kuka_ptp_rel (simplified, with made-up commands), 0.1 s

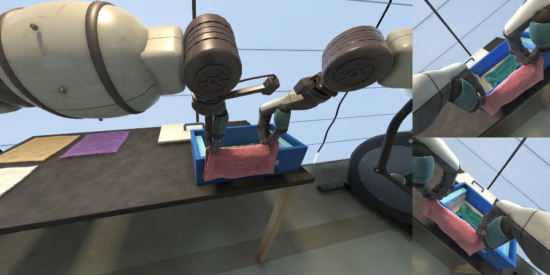R joints 17 111 38 131 87 -63 50, 609 -292 186, -1 -1 -100, 99 15 -1, 0, tips 21 57 149, 32 66 153, 6 68 153. L joints 143 23 -82 121 73 -93 87, 612 -112 188, 0 0 -100, -99 17 0, 0, tips 22 -51 152, 29 -72 154, 6 -69 152. Torso joints 251. Base. Head -11 29. Camera 275 -19 406, 86 -17 -48, -20 -98 0

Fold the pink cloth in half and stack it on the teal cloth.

R: PTP_REL {A1 0.01, A2 -0.08, A3 -0.03, A4 -0.02, A5 -0.01, A6 -0.01, A7 -0.07}
L: PTP_REL {A1 0.01, A2 -0.07, A3 -0.02, A4 -0.05, A5 0.00, A6 -0.01, A7 0.01}
SET_base({forward -1.5, left -9.0, turn_left 0.01})
